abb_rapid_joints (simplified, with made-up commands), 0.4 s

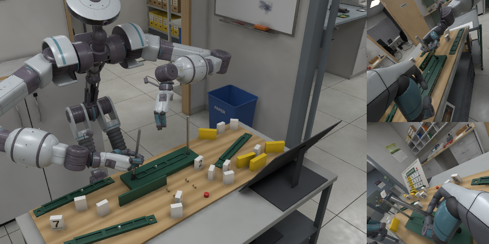R joints 90 67 -84 113 142 -22 9, 629 -113 134, -29 89 -34, 96 27 -11, 0, tips 25 42 133, 28 69 136, 9 56 79. L joints 91 58 -69 143 57 -72 43, 507 86 143, 1 0 -100, -77 64 0, 8, tips 24 -38 133, 26 -79 135, 9 -54 93. Torso joints 455. Base. Camera 1683 -665 988, -69 52 -51, 60 80 0
T_ROB_R: MoveAbsJ [90.3,67.4,-84.4,113.1,142.3,-22.2,8.7], v10, fine, tool0;
T_ROB_R: g_MoveTo 0.0;
T_ROB_R: Set_thumb [24.5,42.4,133.3];
T_ROB_R: Set_index [28.1,68.7,135.5];
T_ROB_R: Set_middle [8.6,55.6,78.6];
T_ROB_L: MoveAbsJ [91.2,58.2,-68.8,142.5,57.0,-72.4,43.3], v10, fine, tool0;
T_ROB_L: g_MoveTo 8.2;
T_ROB_L: Set_thumb [24.1,-38.0,132.7];
T_ROB_L: Set_index [26.1,-78.8,134.9];
T_ROB_L: Set_middle [8.6,-54.3,92.6];
Set_torso [454.8];
Set_base [0.0,0.0,0.0];

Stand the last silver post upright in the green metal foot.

T_ROB_R: MoveAbsJ [73.4,66.0,-66.6,109.0,152.4,-28.7,1.0], v200, fine, tool0;
T_ROB_R: Set_thumb [25.8,50.5,130.0];
T_ROB_R: Set_index [29.2,60.5,131.3];
T_ROB_R: Set_middle [8.6,55.6,78.5];
T_ROB_L: MoveAbsJ [91.4,58.2,-68.6,142.6,57.2,-72.5,43.4], v10, fine, tool0;
T_ROB_L: g_MoveTo 8.5;
T_ROB_L: Set_thumb [24.2,-37.8,132.8];
T_ROB_L: Set_index [25.9,-79.4,134.9];
T_ROB_L: Set_middle [8.6,-54.5,92.6];
Set_torso [453.2];
Set_base [-0.1,0.0,0.0];
